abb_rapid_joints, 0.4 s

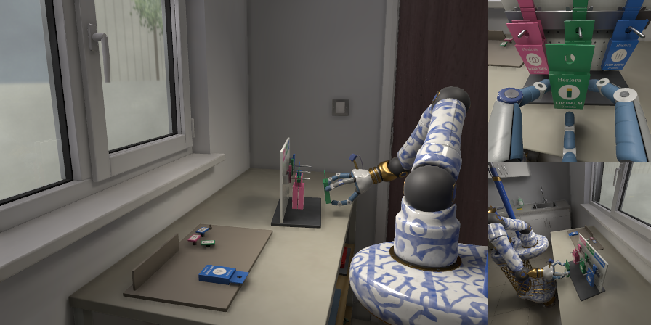R joints 108 52 32 100 55 56 -17, 336 -434 943, 92 16 -37, -4 -88 -47, 65, tips 0 -39 147, 33 19 147, -39 22 147. Torso joints 528. Base. Camera 174 983 1351, 32 -92 -21, -95 -33 -2
MoveAbsJ [107.9,52.4,31.7,100.4,55.2,56.4,-16.9], vmax, fine, tool0;
g_MoveTo 64.6;
Set_thumb [0.0,-38.7,146.9];
Set_index [32.6,18.7,146.7];
Set_middle [-38.8,22.2,147.0];
Set_torso [528.0];
Set_base [0.0,0.0,0.0];

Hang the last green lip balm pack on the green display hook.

MoveAbsJ [106.6,60.5,34.6,95.3,58.3,57.8,-21.3], vmax, fine, tool0;
g_MoveTo 49.7;
Set_thumb [0.0,-31.0,145.2];
Set_index [25.8,8.8,144.0];
Set_middle [-38.8,22.0,146.8];
Set_base [-0.1,-0.2,0.0];
